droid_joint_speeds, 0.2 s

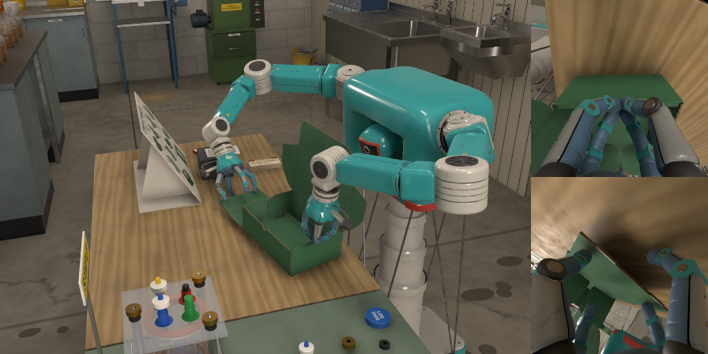R joints 80 61 -90 91 -44 51 13, 483 -172 50, -10 64 -76, -99 -17 -1, 86, tips 0 -50 124, 49 0 123, 0 50 123, -50 0 123. L joints 80 69 -74 120 -85 71 121, 411 208 91, 4 -20 -98, 59 80 -14, 6, tips 0 10 123, 7 0 122, 0 -10 123, -9 0 123. Torso joints 376. Base. Camera 911 1197 777, -32 -85 -43, -93 37 -3

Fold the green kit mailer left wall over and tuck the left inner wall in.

[0.01, -0.02, -0.01, 0.01, -0.01, -0.02, 0.03, 0.32, 0.000, 0.000, 0.000, 0.000, 0.000, 0.000, 0.000, 0.000, 0.000, 0.000, 0.000, 0.000, 0.01, -0.02, -0.01, 0.00, -0.02, 0.01, 0.01, 0.97, 0.000, 0.000, 0.000, 0.005, 0.000, 0.000, 0.000, 0.000, 0.000, 0.000, 0.000, 0.000, 0.000, 0.000, 0.000, 0.00]
